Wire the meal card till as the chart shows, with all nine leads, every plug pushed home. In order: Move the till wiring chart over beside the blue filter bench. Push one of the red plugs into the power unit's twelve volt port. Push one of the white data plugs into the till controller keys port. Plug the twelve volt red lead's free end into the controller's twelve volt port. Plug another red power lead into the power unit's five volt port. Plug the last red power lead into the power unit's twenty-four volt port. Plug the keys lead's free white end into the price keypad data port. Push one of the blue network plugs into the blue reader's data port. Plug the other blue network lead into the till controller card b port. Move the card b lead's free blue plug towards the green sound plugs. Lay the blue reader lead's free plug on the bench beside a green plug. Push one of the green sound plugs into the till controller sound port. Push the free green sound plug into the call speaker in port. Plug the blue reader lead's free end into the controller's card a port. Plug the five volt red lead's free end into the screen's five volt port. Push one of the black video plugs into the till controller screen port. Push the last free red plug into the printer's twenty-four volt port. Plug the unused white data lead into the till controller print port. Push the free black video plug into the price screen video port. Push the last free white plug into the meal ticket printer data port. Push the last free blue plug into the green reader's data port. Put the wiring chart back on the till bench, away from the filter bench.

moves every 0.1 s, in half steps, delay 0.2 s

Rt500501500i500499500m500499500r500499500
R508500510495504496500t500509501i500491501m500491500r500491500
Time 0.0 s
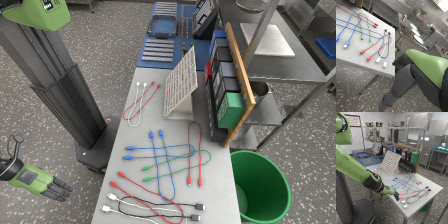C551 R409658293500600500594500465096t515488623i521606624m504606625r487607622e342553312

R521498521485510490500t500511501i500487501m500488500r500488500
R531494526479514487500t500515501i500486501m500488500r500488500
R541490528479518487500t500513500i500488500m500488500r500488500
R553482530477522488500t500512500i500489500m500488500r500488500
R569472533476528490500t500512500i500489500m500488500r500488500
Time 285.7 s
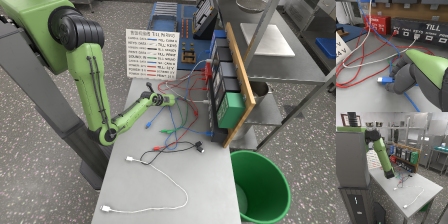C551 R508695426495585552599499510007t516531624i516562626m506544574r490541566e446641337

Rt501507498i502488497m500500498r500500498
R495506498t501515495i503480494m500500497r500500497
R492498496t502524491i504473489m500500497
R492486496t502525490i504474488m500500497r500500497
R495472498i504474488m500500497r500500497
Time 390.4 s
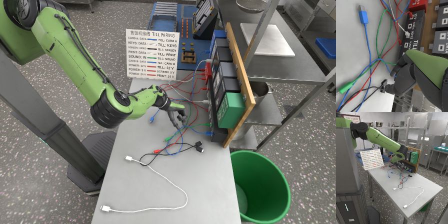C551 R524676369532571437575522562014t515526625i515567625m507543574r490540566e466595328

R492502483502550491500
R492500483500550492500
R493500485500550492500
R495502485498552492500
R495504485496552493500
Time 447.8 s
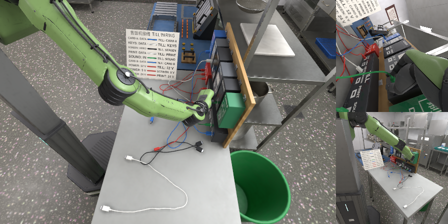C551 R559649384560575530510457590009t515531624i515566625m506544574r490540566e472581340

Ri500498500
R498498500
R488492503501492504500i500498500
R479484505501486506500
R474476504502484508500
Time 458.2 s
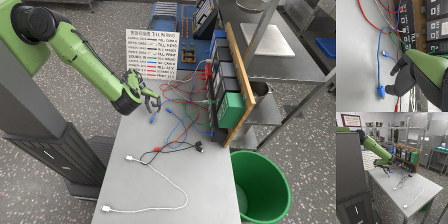C551 R490687401511576436599497513017t515525624i515569625m506544574r490540566e468621360

R491504485508514494500t500505500i500495500
R489502485508512494500t500501500
R487504480505508497500t500506498i500493498m500500499r500500499
R484506475500504500500t500501500i500498500m499500500r500501500
R489510480495504503500t500506498i501493498m500500498r500500499
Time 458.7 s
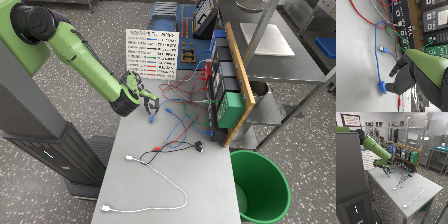C551 R488688397508579439600492504009t515530624i515564626m506544574r490540566e467621359

R496516493493504504500t501510497i502489496m500500497r500500497
R500514500495502505500t500499500i499500500m500500501r500499500
R499510502495502503500t500502500i500498500m500499500r500500499
R499508502497502503500t499493503i498508503m500500502r500500502
R500506500t500501500i500499500m500501500r500501501
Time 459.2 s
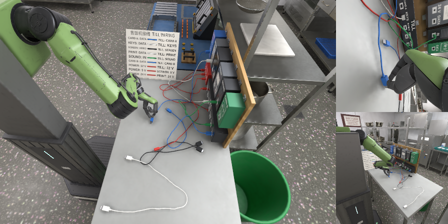C551 R486691394504577436600495501000t516537622i516556623m506543573r490540565e464623358

Rt500496502i499507502m500500501
Rt500498501i499507502
R502504499i499508502
Rt500499500i499505501
hold
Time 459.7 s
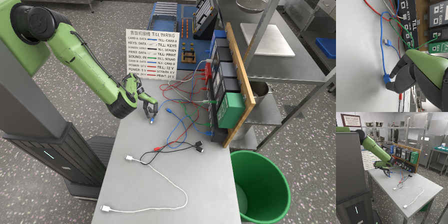C551 R485692394503576435600496500005t515532625i515562626m506543574r490541566e464624358

Ri500501500
hold
Ri500499499
Ri500498499
hold
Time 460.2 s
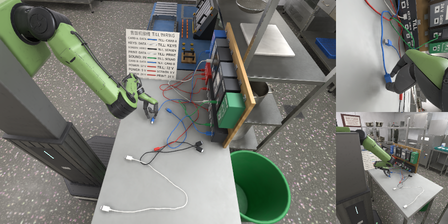C551 R486692394503576435600496500007t515532624i515565626m506543574r490541566e464624358

R504500499498500499500i500499500
R508500500496500499500i500499500
R511500499496502499500i500499500
R511502499496502499500
R511504499
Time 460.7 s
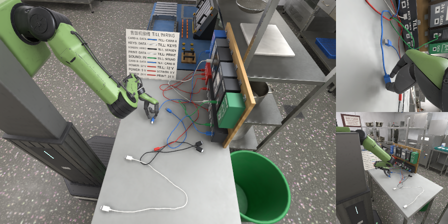C551 R487692394503575433600496500006t515532624i515562625m506543574r490541566e464624359

R509504498498500499500
R509504498
R507504498
R507504498
R505504497
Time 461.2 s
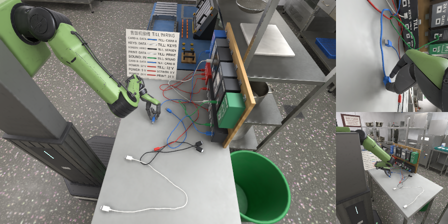C551 R490694393503573432600495499006t515531625i515562625m506543574r490541566e464625360

hold
hold
R499496502499498502500
R499492504498496501500
R497490503498496501500
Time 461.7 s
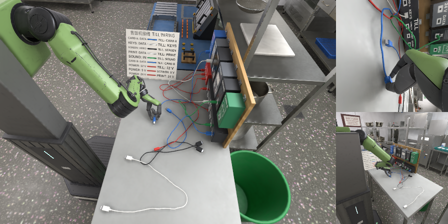C551 R490694393503573432600496500006t515531625i515562625m506543574r490541566e464624360

R496490501
R494494500
hold
R496500499
hold
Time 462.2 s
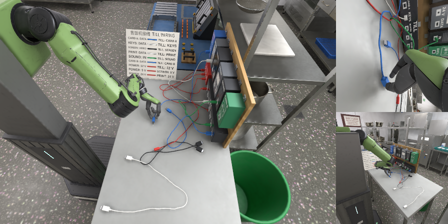C551 R489692393504572431600496502006t515531625i515562625m506543574r490541566e465624360

hold
hold
R496500501502500501500
R492500500
R492500498502500501500
R494502498
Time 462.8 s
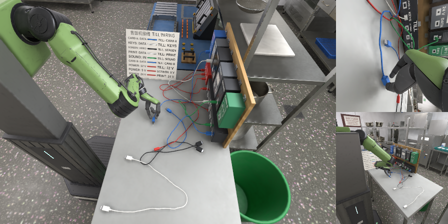C551 R488692393504573432600497502006t515531625i515562625m506543574r490541566e464624359

hold
R498504499
R500504500502500501500
R500504500
hold
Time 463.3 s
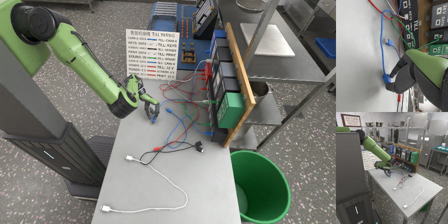C551 R488693393503574433600497502006t515531625i515562625m506543574r490541566e464624359

hold
R498500501
R498498501
R498498499
R498500499i500498500
hold
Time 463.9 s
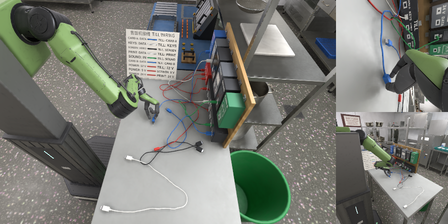C551 R487692393503574433600497502006t515531625i515563625m506543574r490541566e464624359

R500502500
R502502499
R504502499
R506504500498500499500
R508504500
R508504500
R506502500
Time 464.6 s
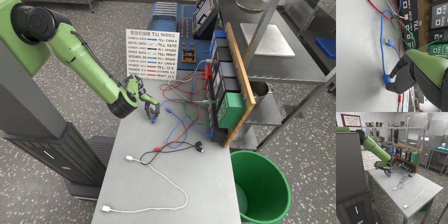C551 R488693393503574433600497502006t515531625i515561626m506543574r490541566e464624359

Ri500501500
hold
hold
R500488500499498498500t500497500i499504500
R500476500499496498500
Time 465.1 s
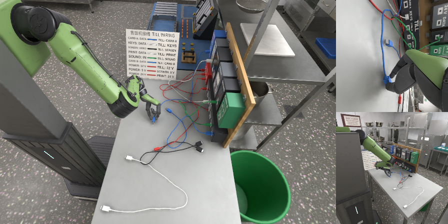C551 R489693393504573432600497502006t515532625i516562625m506543574r490541566e464624359

R498462499502490494500
R496454499505482495500t500497500i500503500
R494462500501476502500t500495500i500505500
R492476500493470511500t500496500i500504500
R492486500483466516500
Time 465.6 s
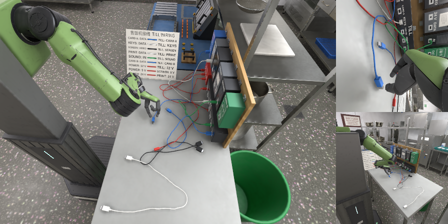C551 R489686393512574434599493510011t515528625i515565625m506543574r490541566e469617357

R493492502478462521500
R493496502476460521500
R494498500476460521500
R494500498474460520500
R494500500472460520500
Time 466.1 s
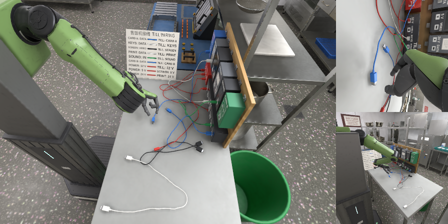C551 R488682393525566429588515545017t515524625i515569625m506543574r490541566e474608355

R494500500473460518500
R494500500475460518500
R494500498473460518500
R494500498473460516500
R494500498473460516500
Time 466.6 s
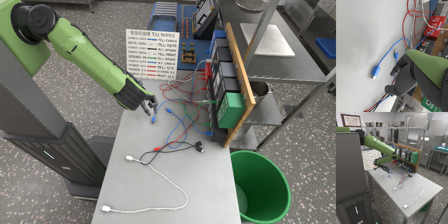C551 R487681393543553427561543567017t515524625i515569625m506543574r490541566e476605354

R496500499473458516500
R496500499472458513500
R495500497472460513500
R493500496472460511500
R495498497472458511500
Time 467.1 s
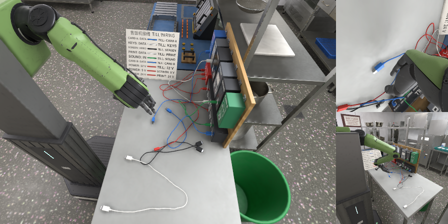C551 R487680393564541435526567569017t515524625i515569625m506543574r490541566e477601353

R495498497472458511500
R495500497472458511500
R493500496473460509500
R493498496475462508500
R495498495480466507500
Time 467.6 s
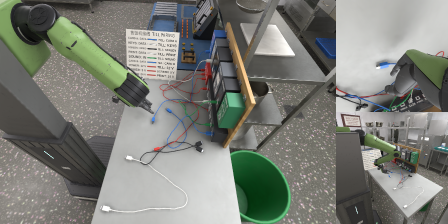C551 R486680393582535455493585552017t515524625i515569625m506543574r490541566e478598352

R497500495482472506500
R499500498489486503500
R498500499498496501500
hold
hold
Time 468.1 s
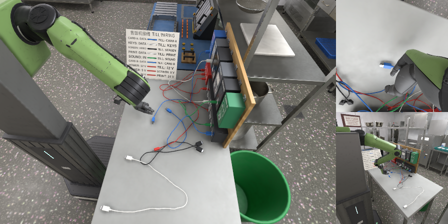C551 R486679393590533470478591535017t515524625i515569625m506543574r490541566e478596352

hold
R500492500e498494499
R500480500e498482499
R500466500e500468500
R500454500e505454503
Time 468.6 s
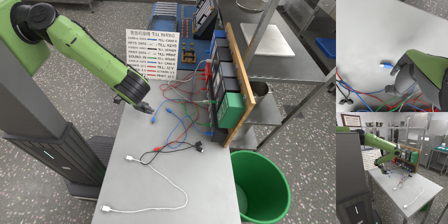C551 R486677393589533470478591535017t515524625i515569625m506543574r490541566e478594352

R499444502e510444509
R501446502e508448508
R502452501e503452503
R501454498e502456501
R500454500e500456500
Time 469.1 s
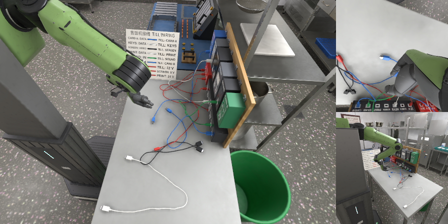C551 R486664393590533471478591536017t515524625i515569625m506543574r490541566e480580353

R500454500e500458500
R502456501e500458500
R502456501e500458500
R500458500e497462497
R500468500e488472491
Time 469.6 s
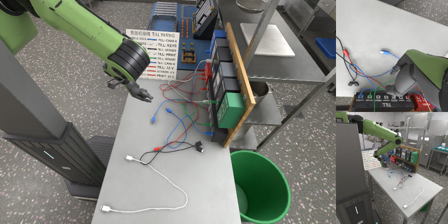C551 R486653393590533470478591536017t515524625i515569625m506543574r490541566e480570353

R500482500e491486494
hold
R499498502
hold
hold
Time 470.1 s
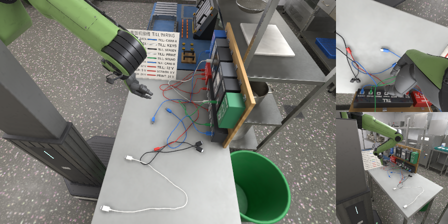C551 R486647392589533470478591535017t515524625i515569625m506543574r490541566e478564352

hold
B502500497
B509500488
B520500473
R501500502 B531499458
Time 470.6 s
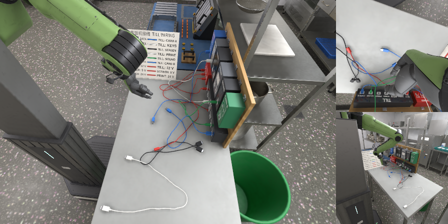C551 R486647392589533469479591536017t515524625i515569625m506543574r490541566e478564352

B540498446
B548497437
R500500500 B553497432
B555496429
B554496428
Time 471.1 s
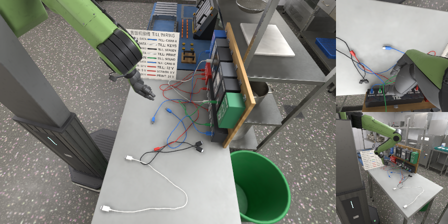C551 R490647389581533451486591539017t515524625i515569625m506543574r490541566e475563352

B552497432
B547497440
B540498447
B532498458
B522499473
